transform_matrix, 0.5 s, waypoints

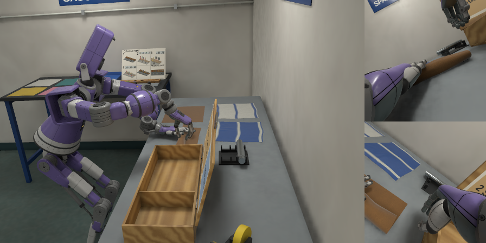R 635 -214 964, -9 0 -100, 100 0 -9, 22, tips 15 28 124, 21 65 125, 4 65 126, -13 66 122. L 589 -23 830, 52 -15 -84, -85 -4 -52, 30, tips 56 -104 74, 27 -144 97, 5 -154 102, -17 -143 99. Base. Camera 832 -1695 1628, -12 92 -37, 99 11 -6
right matrix: 0.004 0.996 -0.092 0.635 1.000 -0.003 0.001 -0.214 0.001 -0.092 -0.996 0.964; gripper: 0.022; thumb: 0.015 0.028 0.124; index: 0.021 0.065 0.125; middle: 0.004 0.065 0.126; ring: -0.013 0.066 0.122
left matrix: -0.045 -0.853 0.520 0.589 -0.987 -0.042 -0.155 -0.023 0.154 -0.520 -0.840 0.830; gripper: 0.030; thumb: 0.056 -0.104 0.074; index: 0.027 -0.144 0.097; middle: 0.005 -0.154 0.102; ring: -0.017 -0.143 0.099
base: 0.000 0.000 0.000

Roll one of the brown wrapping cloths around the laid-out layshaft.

right matrix: 0.003 0.996 -0.092 0.636 1.000 -0.003 0.001 -0.214 0.001 -0.092 -0.996 0.964; thumb: 0.015 0.027 0.124; ring: -0.013 0.066 0.121
left matrix: -0.045 -0.859 0.509 0.619 -0.986 -0.043 -0.160 -0.025 0.159 -0.509 -0.846 0.826; thumb: 0.056 -0.103 0.075; middle: 0.004 -0.154 0.102; ring: -0.018 -0.143 0.099
